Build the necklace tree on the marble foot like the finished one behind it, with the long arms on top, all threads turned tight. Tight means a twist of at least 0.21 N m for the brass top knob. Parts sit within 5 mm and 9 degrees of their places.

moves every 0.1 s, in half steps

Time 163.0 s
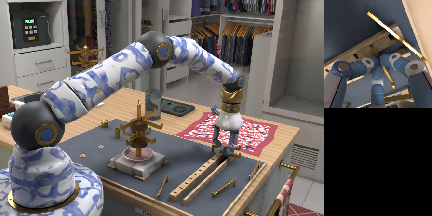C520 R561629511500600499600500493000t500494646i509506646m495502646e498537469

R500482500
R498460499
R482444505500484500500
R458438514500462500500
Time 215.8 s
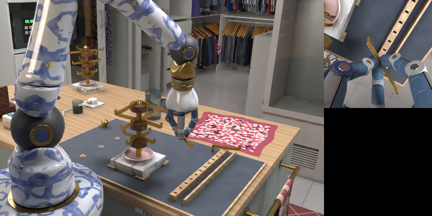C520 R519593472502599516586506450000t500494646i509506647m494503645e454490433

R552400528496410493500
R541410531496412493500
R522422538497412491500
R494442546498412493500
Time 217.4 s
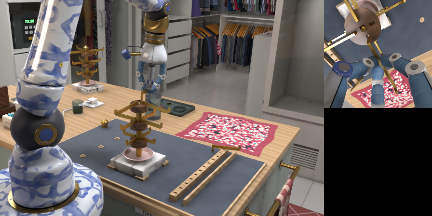C520 R495575508492599507502493600000t500494646i509506647m494503645e454491440

hold
hold
R502500494505500497500
R500500492509498497500
R500504494
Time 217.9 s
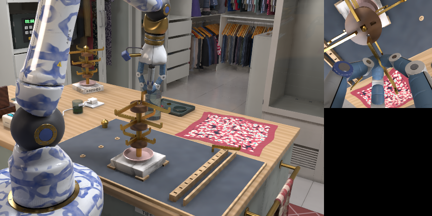C520 R495575508493599511501489599000t500494646i509506647m494503645e452490438

R501508498502500499500
R501510502
R499510502
R500512500
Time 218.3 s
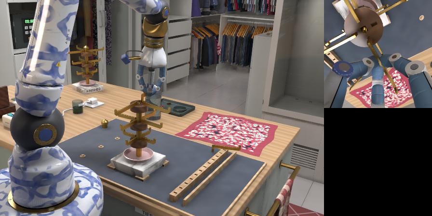C520 R495577508493599512501488599000t500494646i509506647m494503645e452490438

R500512500
R500510500
R500508500
R500506500
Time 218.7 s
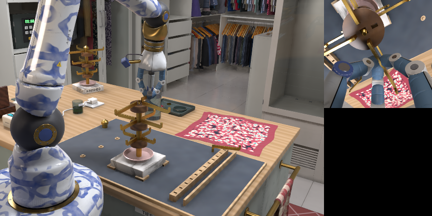C520 R495579508493599512501488599000t500494646i509506647m494503645e453491439

R500504500
R500504500
hold
hold
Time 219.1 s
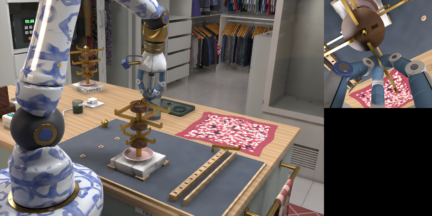C520 R495580508493599512501488599000t500494646i509506647m494503645e453491439

hold
Rt500511494i485490491m514492491
R500498500t500499500i499500500m501500500
Ri501500500m499500500
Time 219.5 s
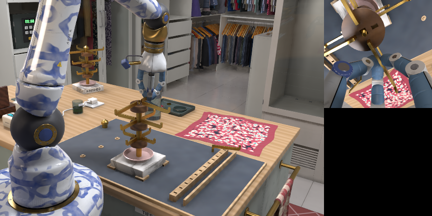C520 R495580508493599512501488599002t500493646i510507648m493503646e453491439

Rt500499499i501501499m499501499
Rt500499499i501500499m499501499
Rt500498499i501501499m498501499
Rt500492500i506503499m494504500
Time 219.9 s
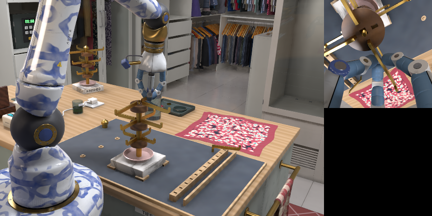C520 R495580508493599512501488599007t500490645i512508647m491504645e453491439

Rt500492501m493505501
Ri504501500
Rt500497501i500499501
hold
Rt500499500i499499500
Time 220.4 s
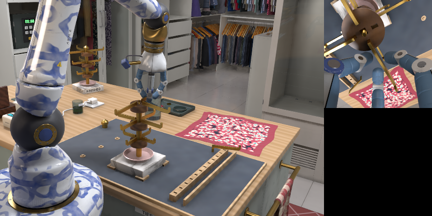C520 R495580508493599512501488599020t500483647i516510647m485509646e453491439

R500488500
R501466502
R522466503498508499500
R554486500496524501500
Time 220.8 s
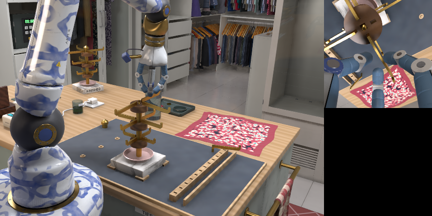C520 R497575508494599511504489599020t500482647i516509647m485509646e453491439

R585512497495538503500
R600532493495546503500
R604546494493548502500e572534530
R602554500493550502500
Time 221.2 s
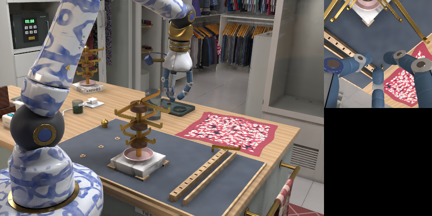C520 R517581507495600508535494593020t500482647i516509647m485509646e467496445

R600560508494550500500
R593566516494552498500
R584574526494552498500
R577578534496550499500
